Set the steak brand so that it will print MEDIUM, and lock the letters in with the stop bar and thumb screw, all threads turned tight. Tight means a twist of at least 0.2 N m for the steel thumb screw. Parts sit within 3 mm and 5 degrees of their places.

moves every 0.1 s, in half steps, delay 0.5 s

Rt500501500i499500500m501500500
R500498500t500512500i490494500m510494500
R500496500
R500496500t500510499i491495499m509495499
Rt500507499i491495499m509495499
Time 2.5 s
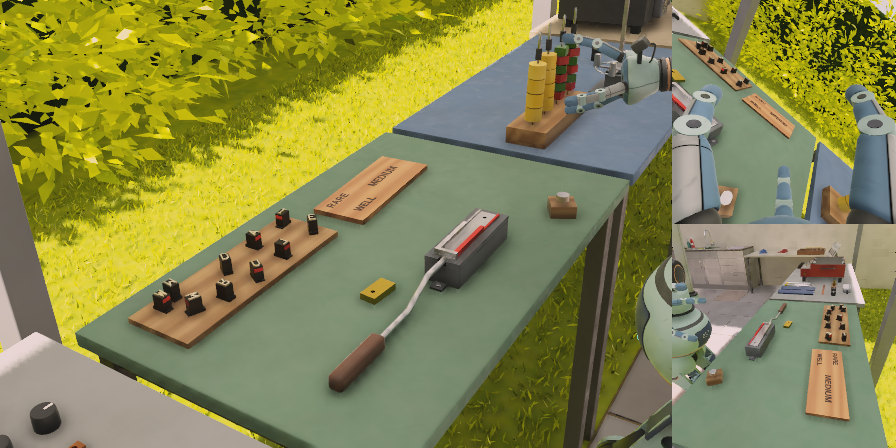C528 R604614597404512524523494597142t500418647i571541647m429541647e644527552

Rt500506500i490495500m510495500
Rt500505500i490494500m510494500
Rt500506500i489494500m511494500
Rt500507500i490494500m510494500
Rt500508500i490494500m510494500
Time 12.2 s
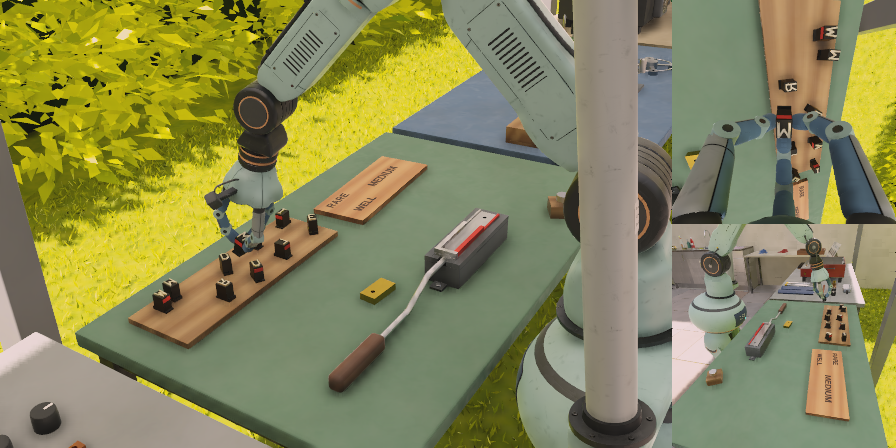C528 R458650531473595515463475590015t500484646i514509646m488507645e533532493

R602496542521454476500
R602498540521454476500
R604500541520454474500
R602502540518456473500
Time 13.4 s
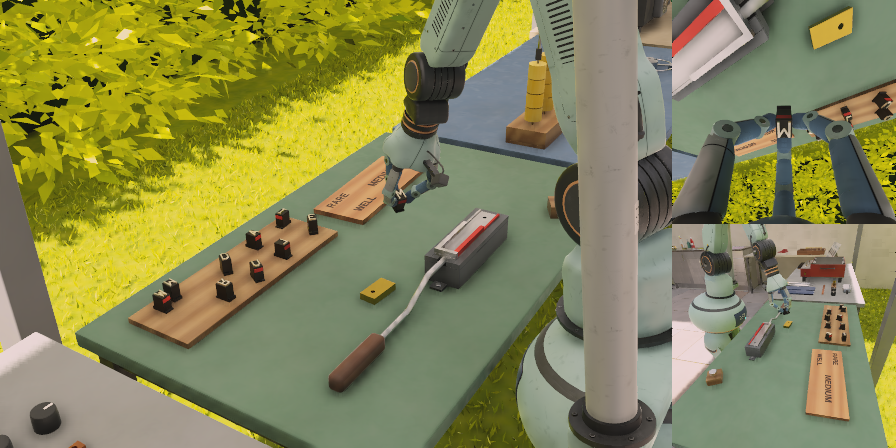C528 R523646556481594529402479501015t500484646i514508646m488507645e561518492

R563534526485476489500
R538536518492484494500
R518524508
hold
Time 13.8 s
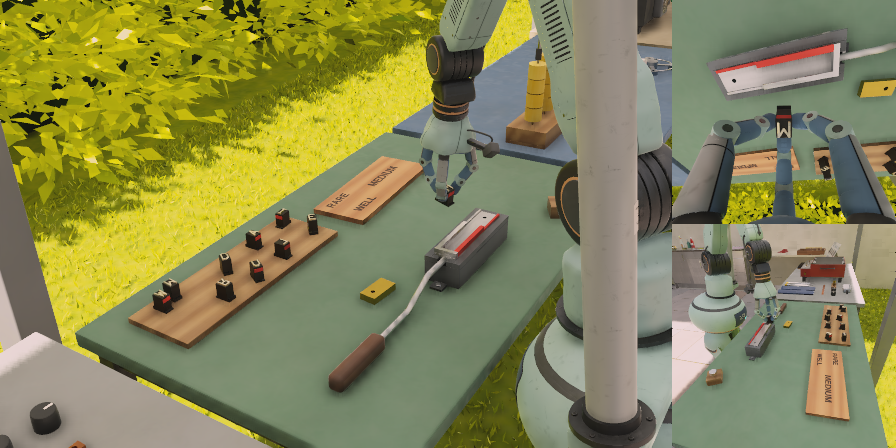C528 R544649565498600509403500474015t500483646i514508646m488507645e562522503

R500500500
R500500500t501513493i487487491m508494495
hold
R502508501
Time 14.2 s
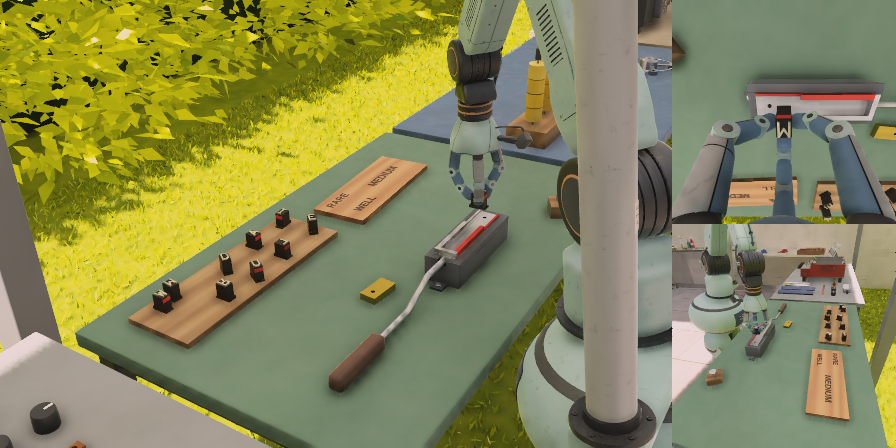C528 R558656570505600496410503457015t500483646i514508646m488507645e564529516

R501514503502502501500
R501518503504504502500
R499518502504504502500
R500514500
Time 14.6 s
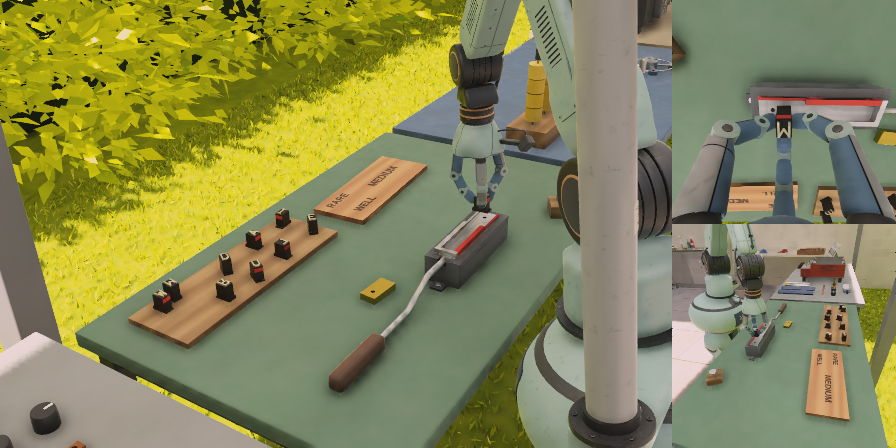C528 R559658571505600496410503457015t500483646i514508646m488507645e564529517

R500510500t501513494m507494496
R500510500
R500512500
R500508500
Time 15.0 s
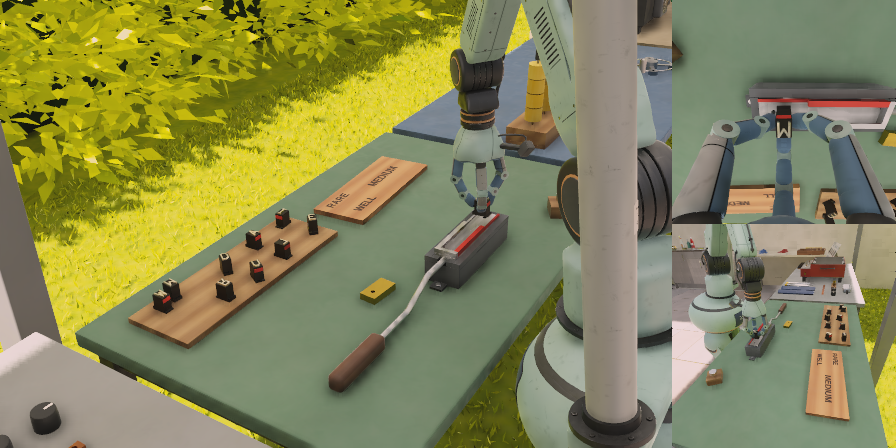C528 R559660571505600497409503458015t500483646i514508646m488507645e564530518

hold
hold
Rt500507497i493493496m503497498
R500502500t500499500i499500500m501500500
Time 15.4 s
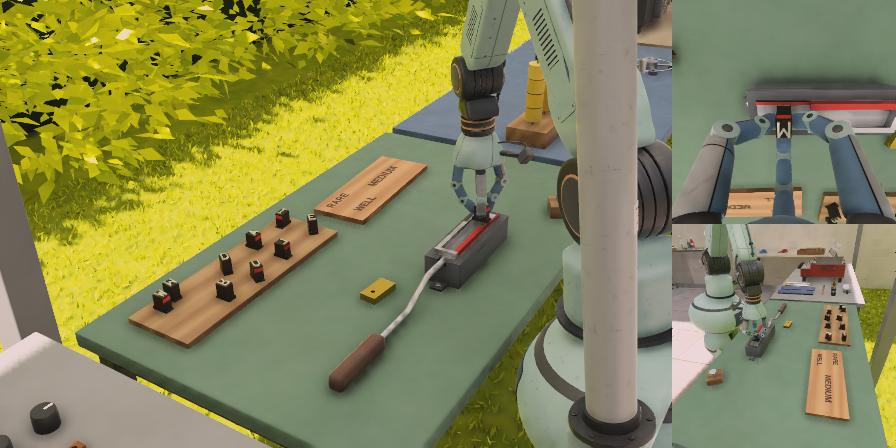C528 R559663571505600498409503459015t500483646i514508646m488507645e563532520

Rt500498500i502501500m498501500
R500502500499498502500t500496500i504502500m496502500
R503500499494480510500t500492500i508504500m491505501
R503500499489462517500t500491500i508504500m491505501
R503500499487454521500t500495500i505503500m493504501
R503500497486452522500i502502501
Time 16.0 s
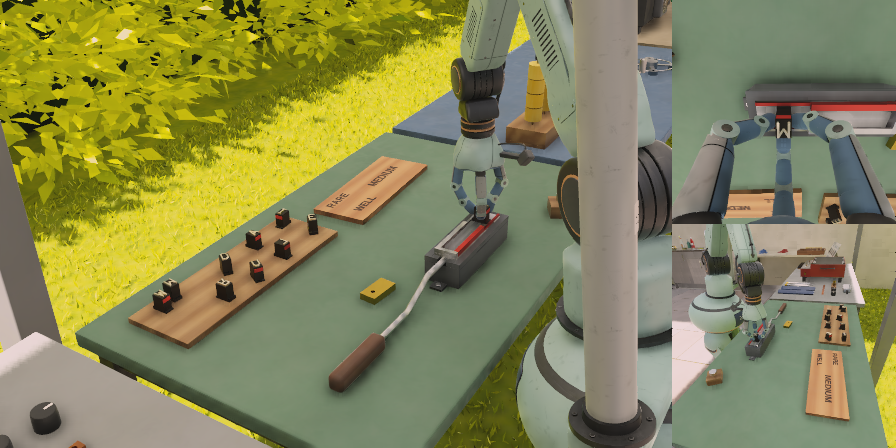C528 R559664571505600498409503459016t500482646i515508646m487507645e563532520

R503500497486450522500
R501500498487454521500m499501500
R495502491492472514500
R490500483
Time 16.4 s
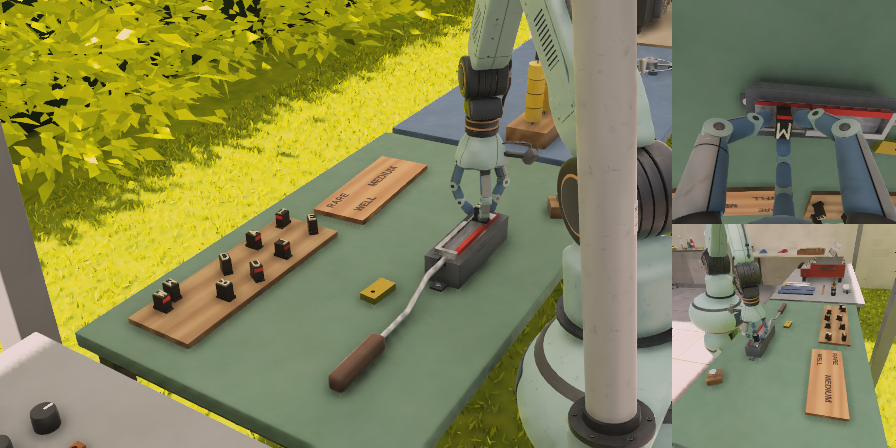C528 R559664571499600494416496446032t500474646i521512646m480511646e565533521

R486500477
R483500473
R477500471
R473500465t500501501
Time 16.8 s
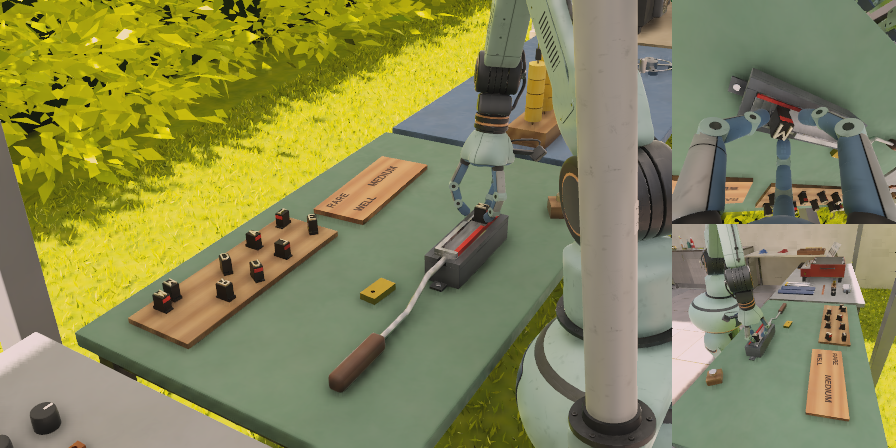C528 R559664570487597482442478422038t500473646i523514647m477513646e568536526

R468500456
R463500448
R462500445
R460500444
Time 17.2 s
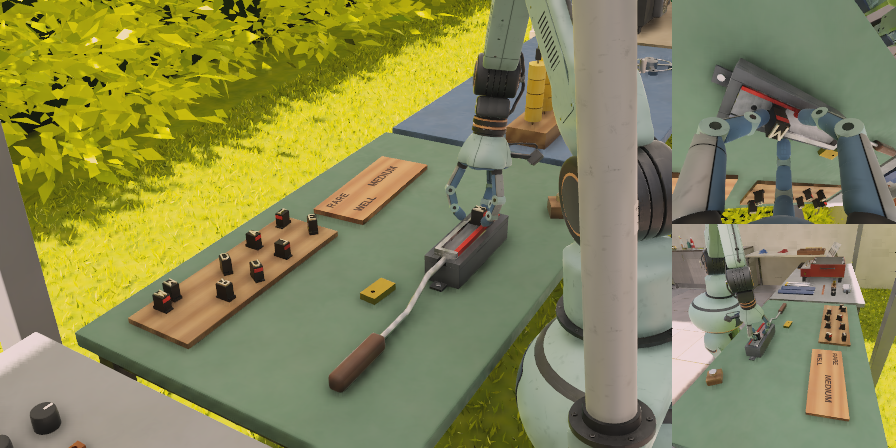C528 R556664566486597480446476420038t500473646i523514647m476513646e567534524

R462500445t500500499
R465498449
R475498466
R487500484
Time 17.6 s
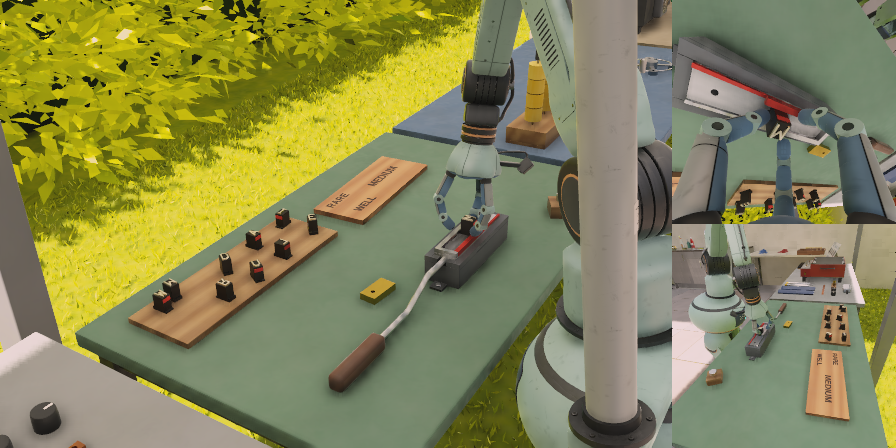C528 R550664557486597480445476420038t500473647i523514647m476513646e564531520

R496502494
hold
R500500500500498500500t500501500
hold
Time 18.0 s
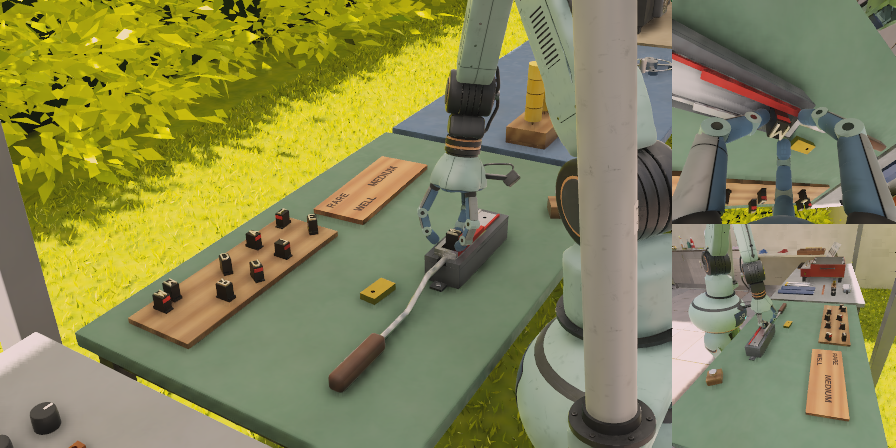C528 R541664545486597480445476420038t500473647i523514647m476513646e560528513

hold
R498472499i499499500
R494446500503504499500t500504499i495497498m504498499
R464446498515512500500t500509497i489493495m510495496
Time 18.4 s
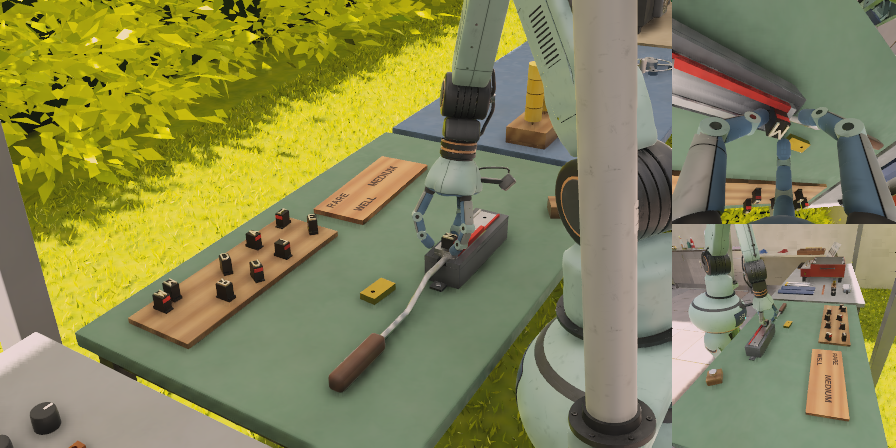C528 R540664542486597480445476420039t500472647i523514647m476513646e559528512

R432464498528520501500t500513495i484490492m516491493
R416480500541528506500t500511496i487492494
R418488498545530512500t500495503i508505504m494504504
R432492498534526516500
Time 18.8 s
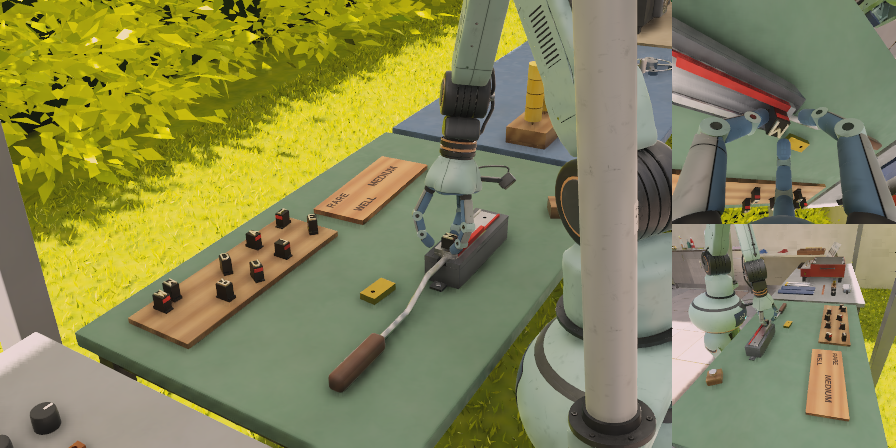C528 R540662542486597480446476419038t500472647i523514647m476513646e560527510

R442496500523522518500
R445498501518520518500
R441500501511522515500t500499500
R431500504500526515500m499500500
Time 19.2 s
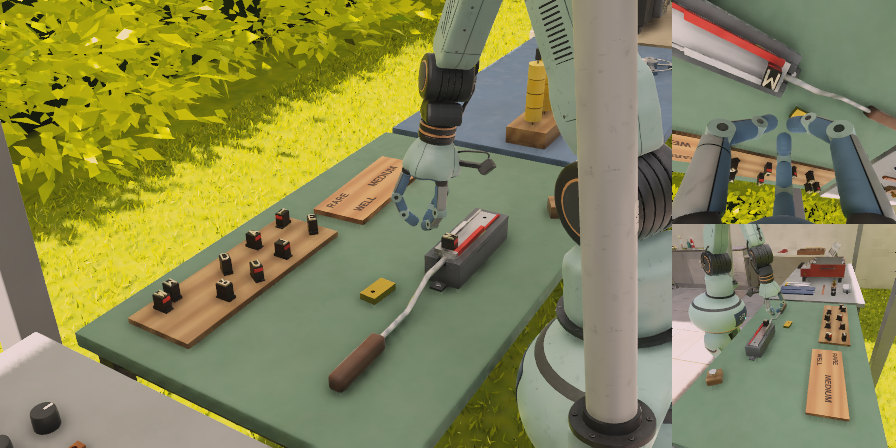C528 R527653543484599501435490425009t500485642i509505640m490506641e560520497

R418498505493530517500
R413500505489530517500
R410500504486530514500
R405500504483534510500e457522515
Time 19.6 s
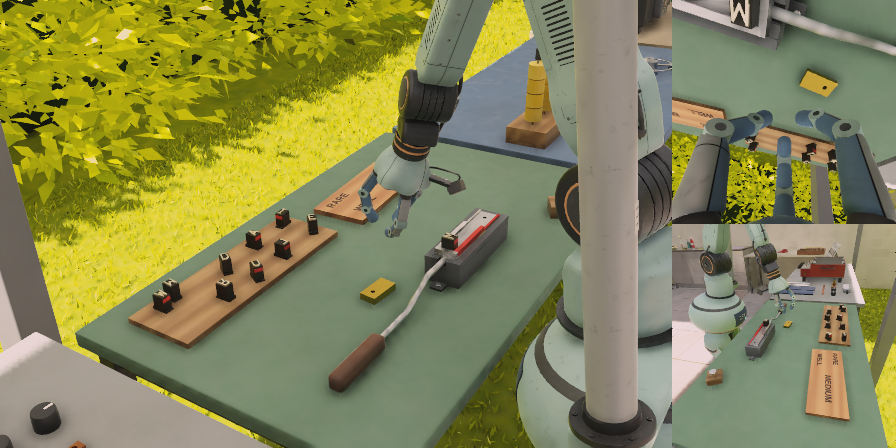C528 R513652543474593525423496436031t500476647i521512646m480512646e557519491

R393502507478536506500e458536508
R388508508469542496500
R384490514466544482500
R399518514465534470500
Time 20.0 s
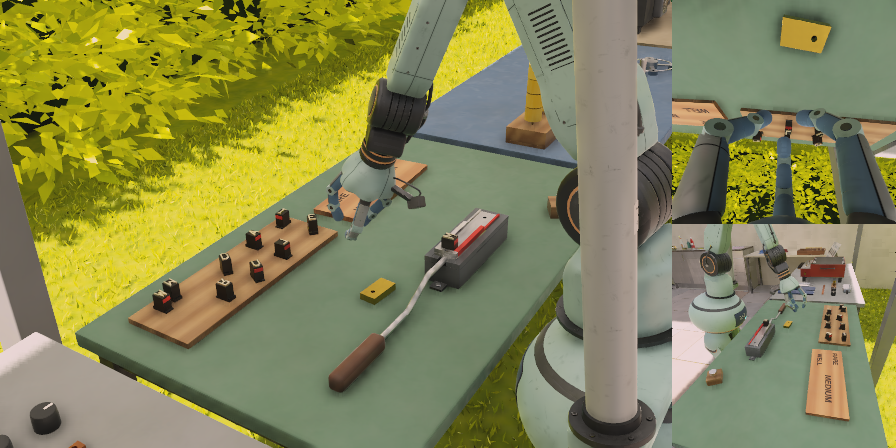C528 R497653544469591528413484454033t500476647i521512646m479512647e550522494

R417528511470526468500
R436528504478522474500
R456532501488516482500
R471530501496510490500
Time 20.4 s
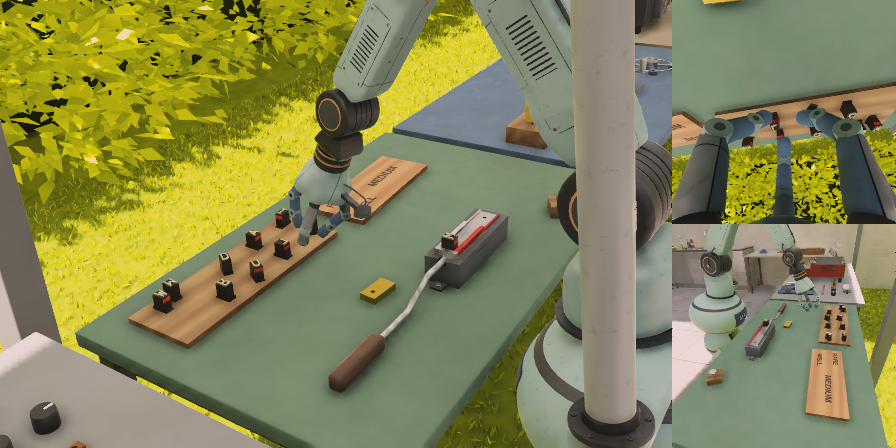C528 R477654544471594520406475478033t500476647i521512646m479512647e540529498

R487520501
R497506501500502500500
hold
hold
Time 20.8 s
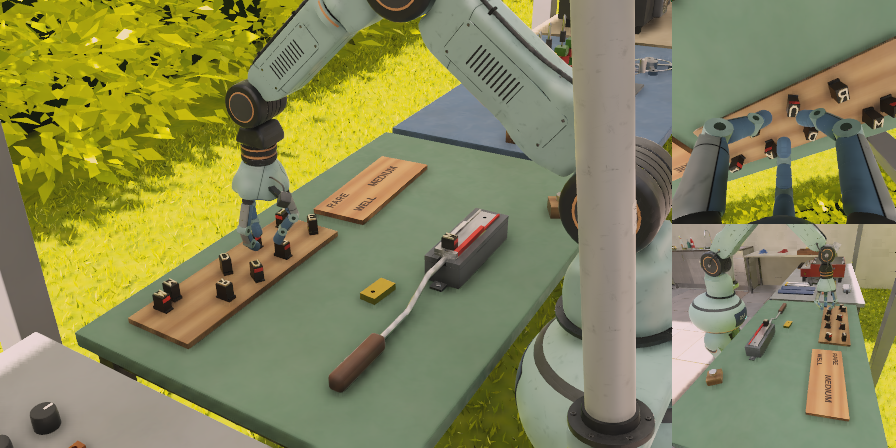C528 R459660545496600502400496503033t500476647i521512646m479512647e522547505

hold
R497514501500504500500
R497530501500506500500
R500536500
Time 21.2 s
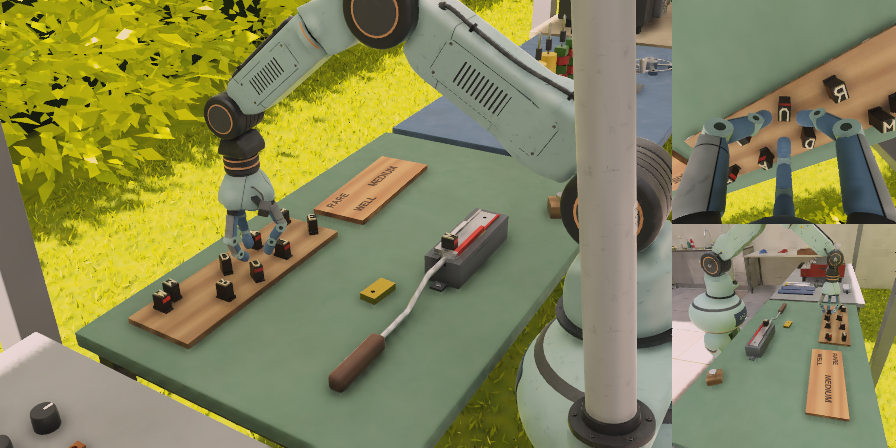C528 R456664545501600500400501508033t500476647i521512646m479512647e518553507

R500534500t500505500i495497500m504498500
R500526500i491495500
R500516500t500505500i496498500m504498500
R500508500t500505500i496497500m504497500
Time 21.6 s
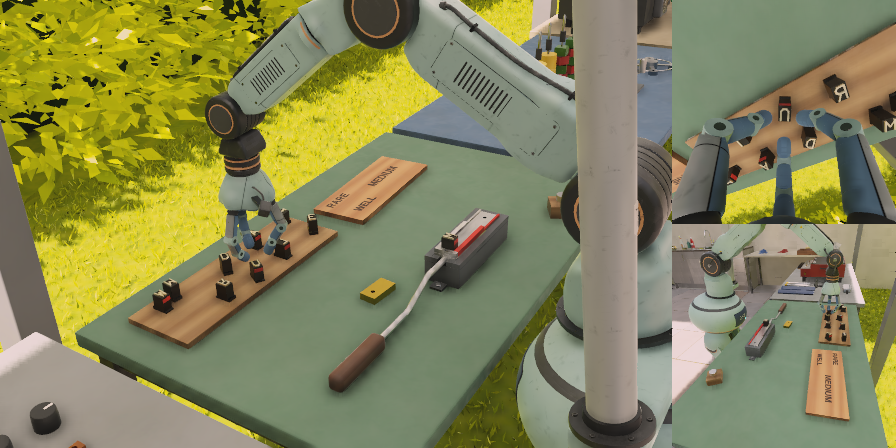C528 R456665545500600500400500510033t500476647i521512646m479512647e517554507

Rt500503500i500499500m504497500
Rt500501500m502499500
Rt500505497i493496496m505497497
R500496500t500510495i487492493m511494494
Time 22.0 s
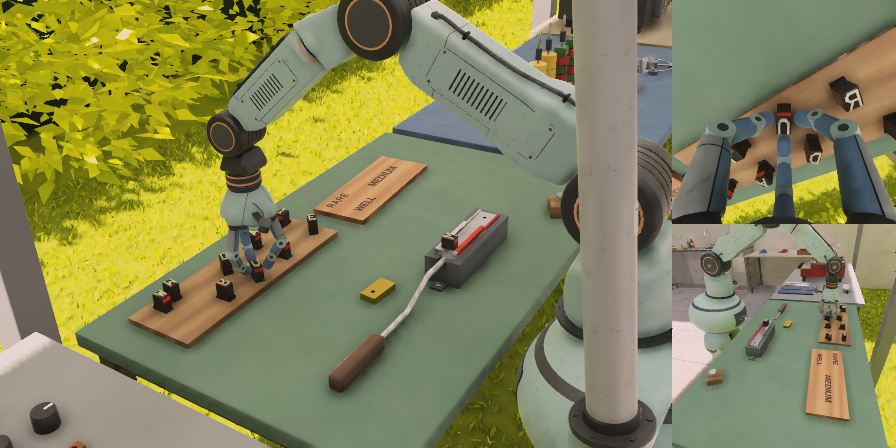C528 R456672545501600500401501511026t500479647i518510647m481511647e515558508

R500470500t500513493i483490490m515492491
R506442500501500503500t500510496i487491493m511494494
R528426505505496509500t500508497i490492495m508496496
R554424512511492515500t500509496i488491493m509495495
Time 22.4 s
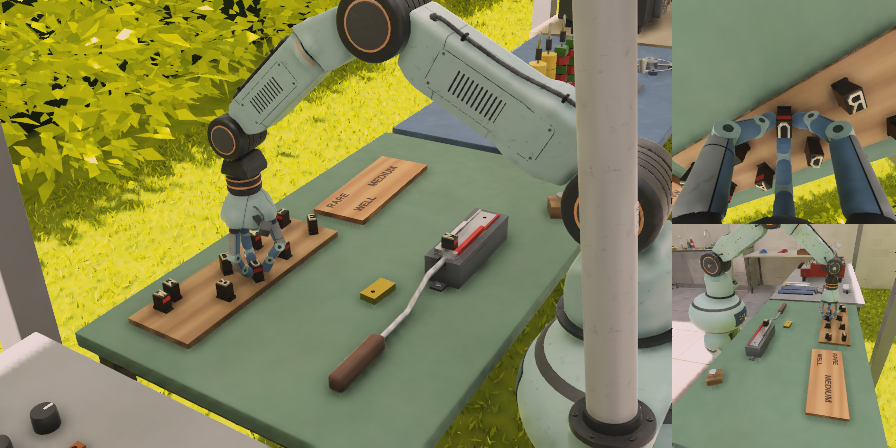C528 R456673545500600500401500511020t500482647i516510647m485508647e515558509

R579436518520488524500t500511495i487490492m511494494
R598458519528488531500t500512494i485489491m513494493
R608470521533486531500
R611478520531484524500
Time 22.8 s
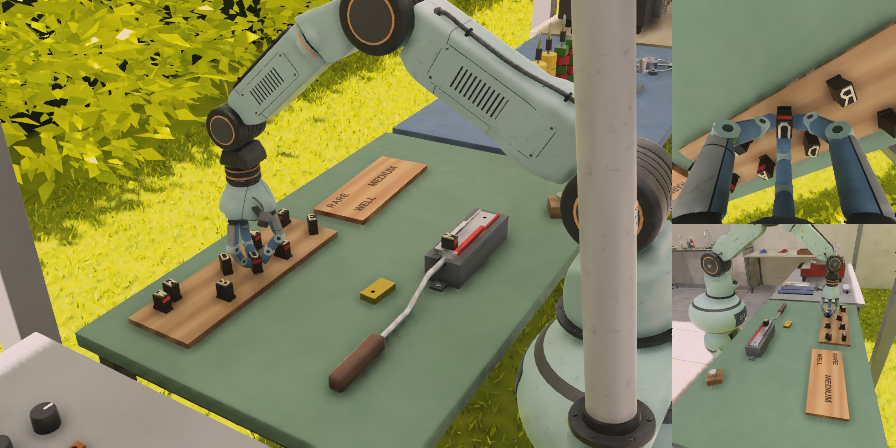C528 R456667545500600500401500511016t500484646i514509646m487507645e517554507

R614484524527484509500m512494493
R618488528519486495500
R618494530514484486500
R619498532511484483500
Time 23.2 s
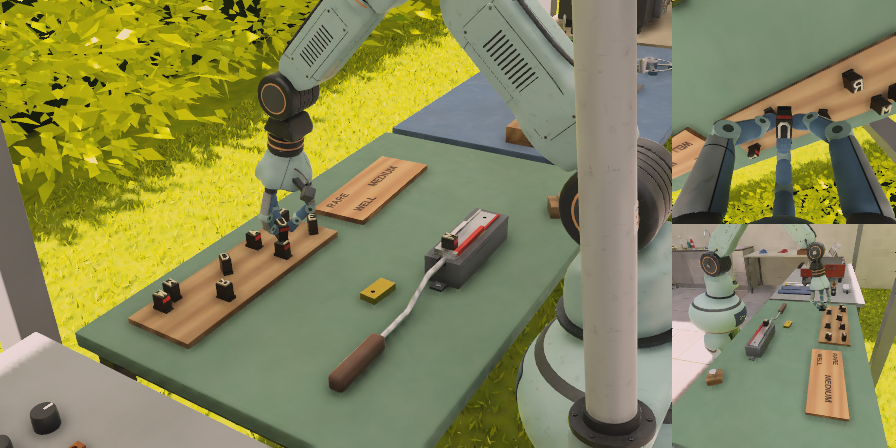C528 R471654549481597514402481502016t500484646i514509646m487507645e535534502

R621502533510484482500
R620504530506484481500
R603508528496486479500
R593512526488488476500
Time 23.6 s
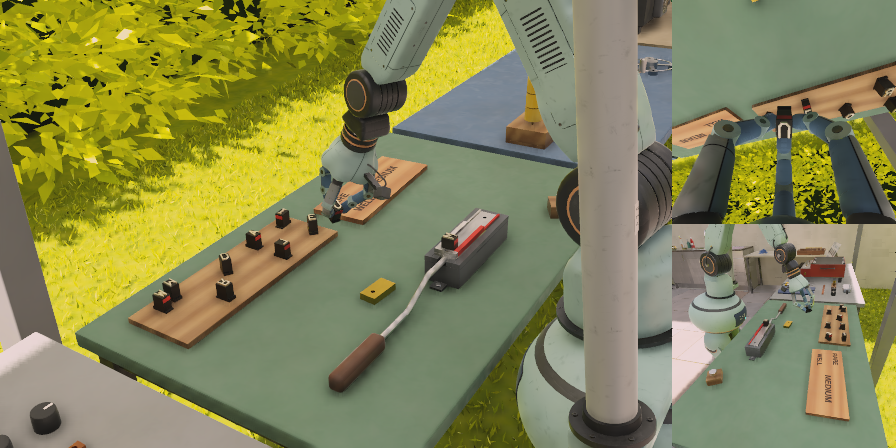C528 R496649555470591530405473486015t500484646i514509646m487507645e550524497

R591514527479488472500
R594516528467488469500
R595522531460490470500
R589526531462490476500
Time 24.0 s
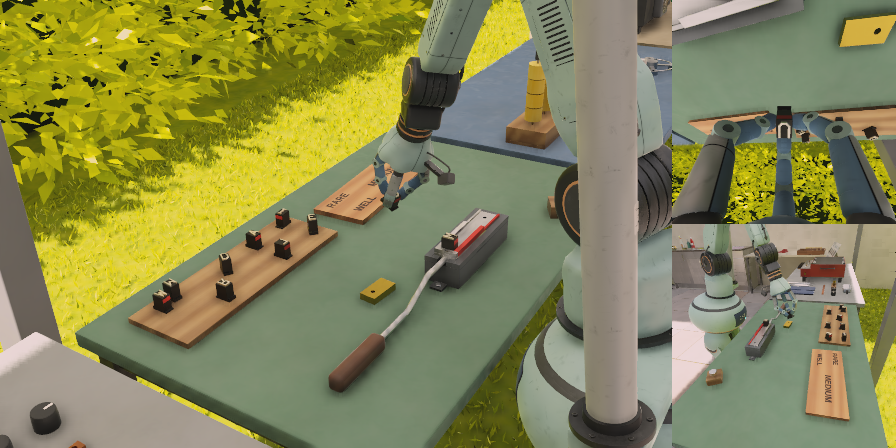C528 R521649562478591534405487473015t500484646i514509646m487507645e559520496

R574532524471492481500
R550538514483494489500
R527534507492496494500
R512518503i485488490m511495494
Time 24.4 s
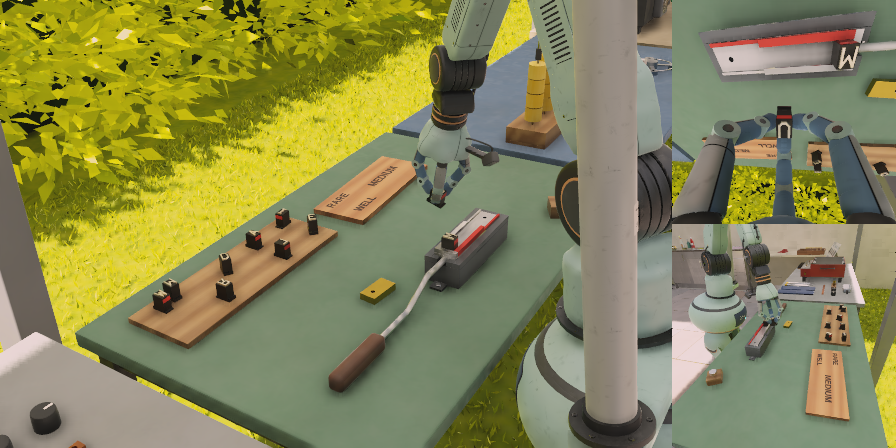C528 R541651567493598518406500465015t500484646i514509646m488507645e562522503

hold
hold
hold
R501502498502500501500
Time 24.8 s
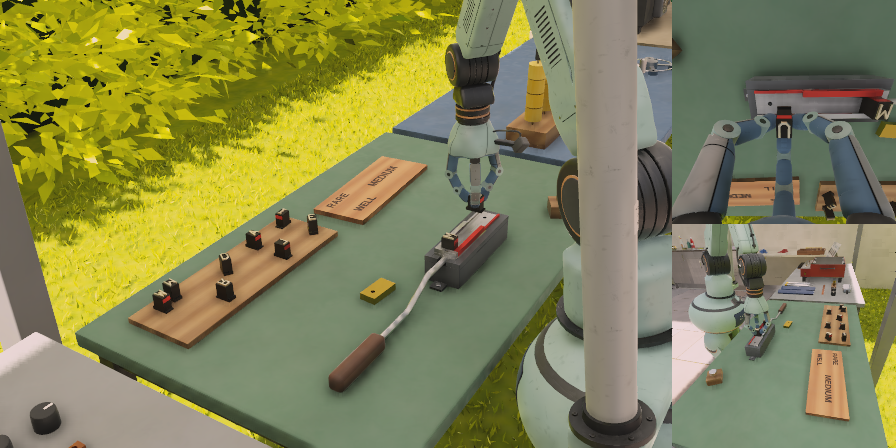C528 R557658571505600497409503459015t500484646i514509646m487507645e563530517

R501506498503500503500
R501508498
R500508500
R500510500
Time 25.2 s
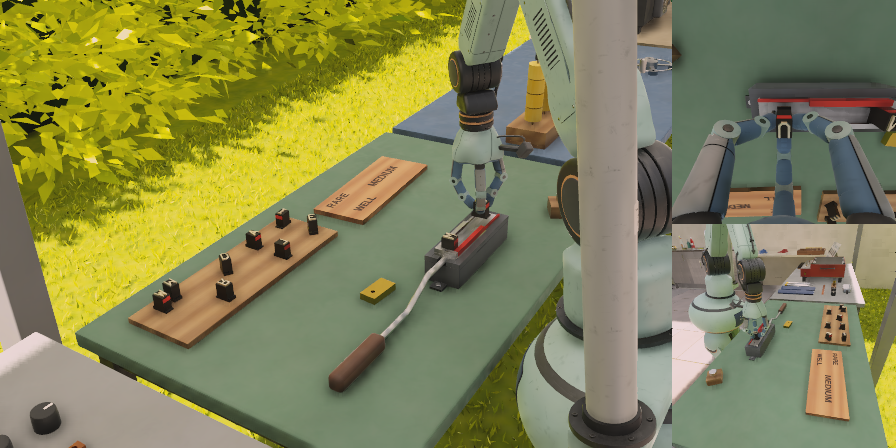C528 R559661572506600496409504458015t500484646i514509646m487507645e563531519

R500510500
R500506500
Rm509496496
hold
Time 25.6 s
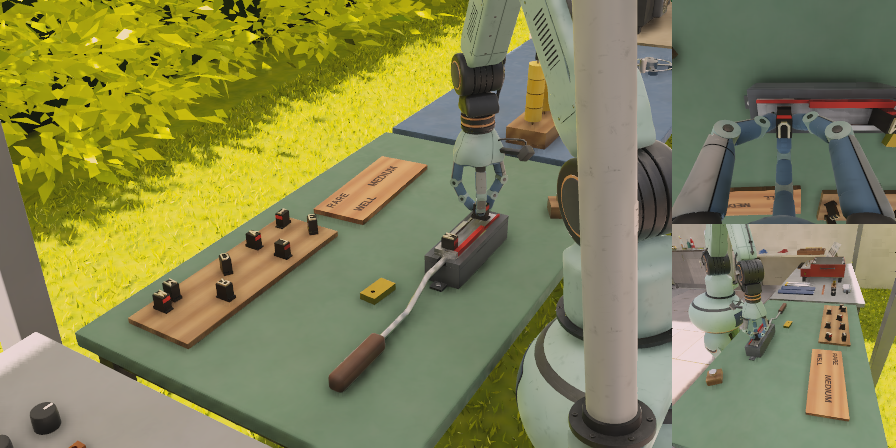C528 R559662571504600497409503458015t500484646i514509646m487507645e564531519

hold
Rt500506497i492494496m505498498
R500500500t500499500i500499500m501500500
Rt500498500i502501500m498501500
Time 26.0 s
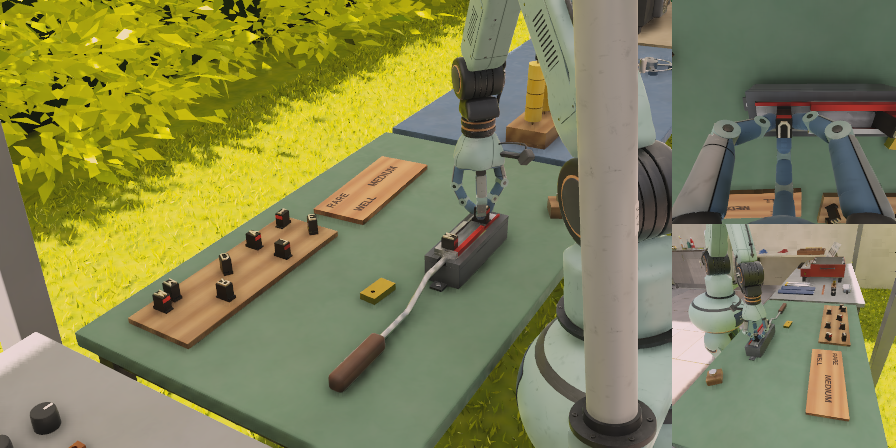C528 R559664571504600497409503458015t500484646i514508646m488507644e563532520

R500498500499496502500t500496500i503502500m496502500
R501500498494480508500t500492500i507504500m491505500
R503500499489464517500t500491500i508504500m491505501
R504502500487456521500t500495500i506503500
R503502497486454522500
R502502496486454522500m498501501
R502502496489458521500
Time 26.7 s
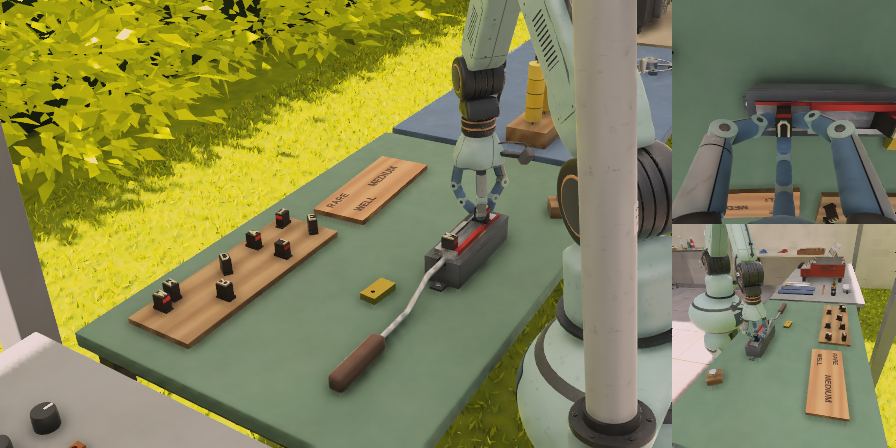C528 R559663571503600497411502455022t500480646i517510646m485508645e564532520

R497502492493474512500
R490500483
R484500476500498500500
R479500472
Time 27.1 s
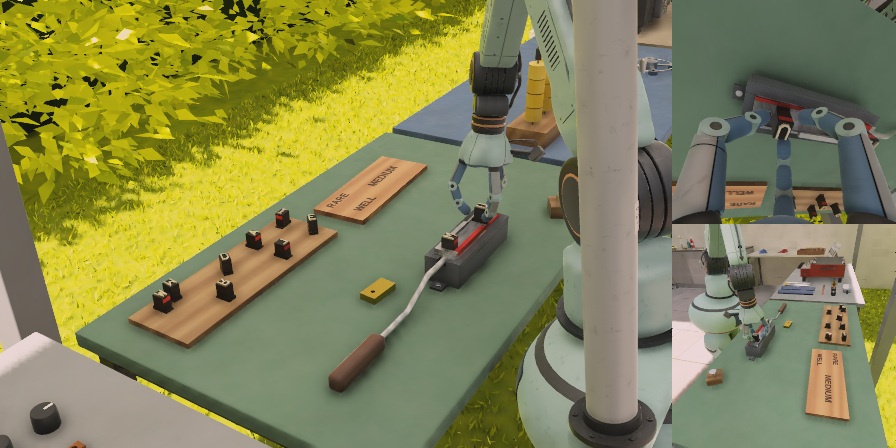C528 R559664570491599486430484430037t500473646i523514646m478513646e567534523

R475500466
R471500460
R464500450
R459500442
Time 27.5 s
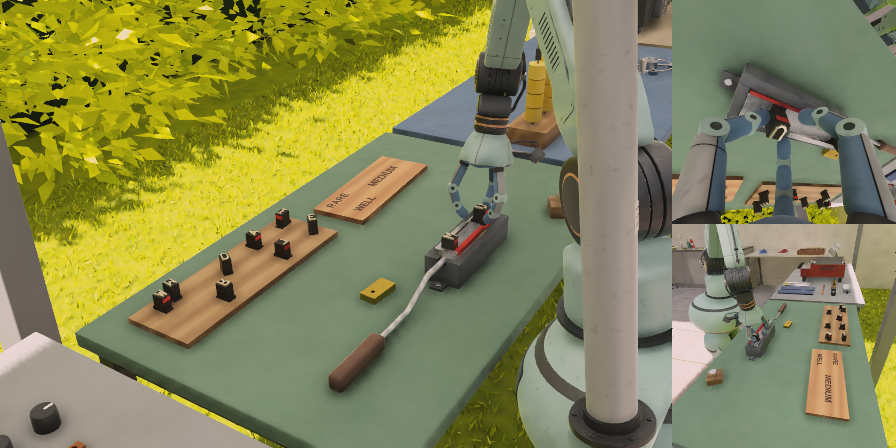C528 R558664568486597480444476421038t500473646i524514646m477513646e568535526

R458500439
R459500442
R471500460
R487500479
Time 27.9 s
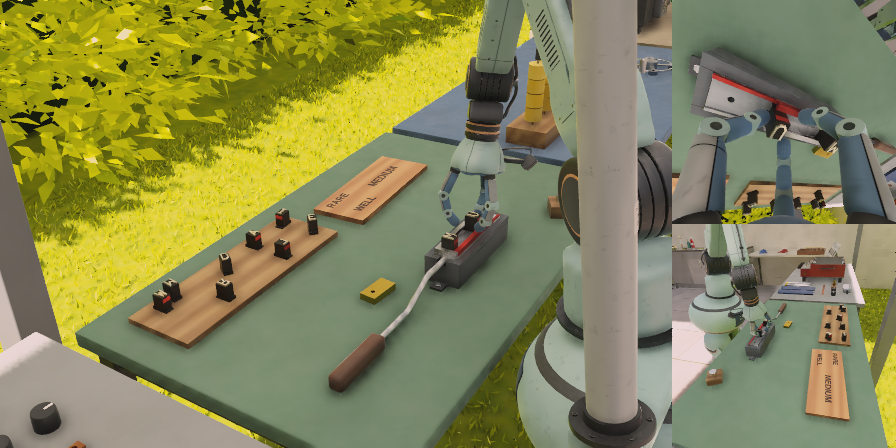C528 R552664560486597480444476421038t500473646i524514646m477513646e566533522

R496500494499500502500
hold
Rt500501500
hold
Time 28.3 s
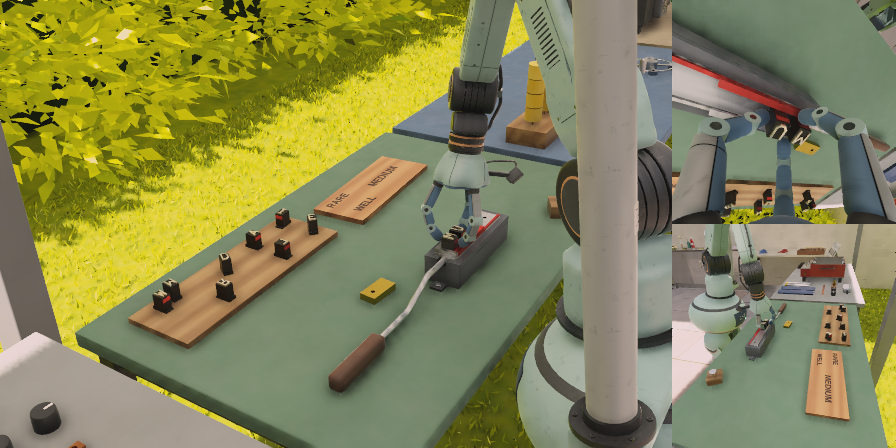C528 R543664547487597480444476421038t500473646i524514646m477513646e561529515

R500496500
R499470502t500504499i496497499m505497499
R494446504503504499500t500509497i490494496m511494496
R470450516512518496500t500513495i485491493m516491493
R444466531523534497500t500512496i486492494m514492494
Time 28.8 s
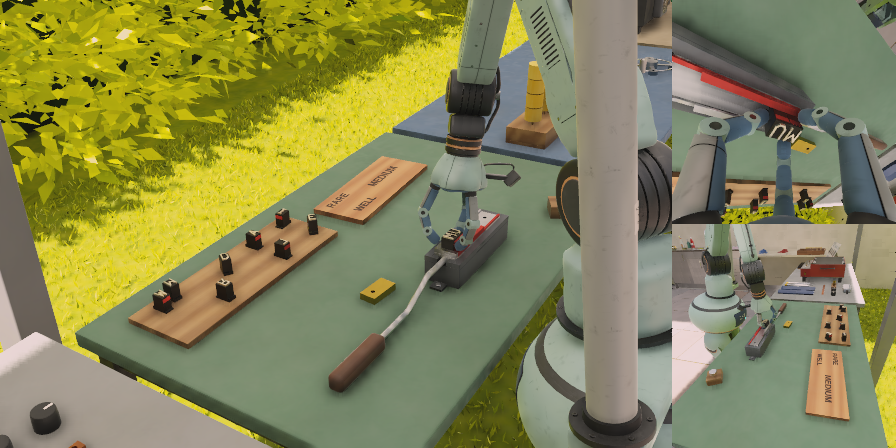C528 R542664546486597480444476421038t500472647i524514646m477513646e561529514

R432482539533542503500t500495503i506504504m492504504
R431490541542546509500t500491504m488507506
R434494538541548515500
R433496537535550521500
